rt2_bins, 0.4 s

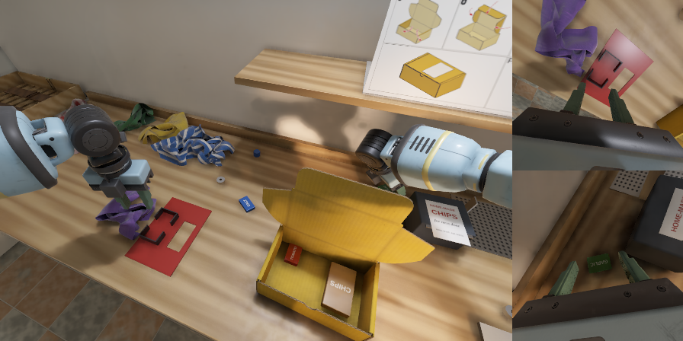R 622 -408 51, 16 -58 -80, -96 -29 2, 74. L 489 280 131, 0 0 -100, 0 -100 0, 43. Base. Head 0 46. Camera 165 0 571, 70 0 -71, 0 -100 0

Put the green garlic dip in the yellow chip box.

0 128 128 107 128 128 127 82 128 128 128 128 128 128 155 128 128 128 128 128
